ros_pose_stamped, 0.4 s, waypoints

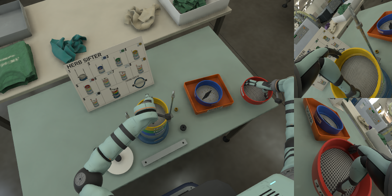R 444 -584 67, 0 0 -100, 94 34 0, 81, tips 0 -19 95, 16 109 90, 3 107 93. L 536 -2 227, -6 -7 -100, -94 34 3, 81, tips 13 18 99, 18 -97 100, 3 -97 101. Base. Camera 194 154 1062, 43 -18 -89, -43 -90 -3
right_pose: {position: {x: 0.4440, y: -0.5837, z: 0.0674}, orientation: {x: -0.574, y: -0.819, z: -0.001, w: 0.000}}
right_gripper: {position: 0.0806}
right_thumb: {thumb_x: 0.0002, thumb_y: -0.0192, thumb_z: 0.0952}
right_index: {index_x: 0.0160, index_y: 0.1092, index_z: 0.0904}
right_middle: {middle_x: 0.0032, middle_y: 0.1073, middle_z: 0.0933}
left_pose: {position: {x: 0.5360, y: -0.0022, z: 0.2266}, orientation: {x: 0.575, y: -0.817, z: 0.012, w: 0.044}}
left_gripper: {position: 0.0806}
left_thumb: {thumb_x: 0.0131, thumb_y: 0.0180, thumb_z: 0.0989}
left_index: {index_x: 0.0180, index_y: -0.0968, index_z: 0.1001}
left_middle: {middle_x: 0.0033, middle_y: -0.0970, middle_z: 0.1010}
base: {forward: 0.0000, left: 0.0000, turn_left: 0.000}

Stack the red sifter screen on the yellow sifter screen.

right_pose: {position: {x: 0.4436, y: -0.5614, z: 0.0874}, orientation: {x: -0.571, y: -0.821, z: -0.001, w: -0.001}}
right_thumb: {thumb_x: 0.0115, thumb_y: -0.0503, thumb_z: 0.0611}
right_index: {index_x: 0.0211, index_y: 0.1173, index_z: 0.0832}
right_middle: {middle_x: 0.0012, middle_y: 0.1341, middle_z: 0.0675}
left_pose: {position: {x: 0.5133, y: 0.0198, z: 0.2366}, orientation: {x: 0.575, y: -0.817, z: 0.013, w: 0.044}}
left_thumb: {thumb_x: 0.0131, thumb_y: 0.0069, thumb_z: 0.1041}
left_index: {index_x: 0.0180, index_y: -0.0824, index_z: 0.1054}
left_middle: {middle_x: 0.0033, middle_y: -0.0846, middle_z: 0.1053}
base: {forward: -0.0010, left: 0.0007, turn_left: 0.000}
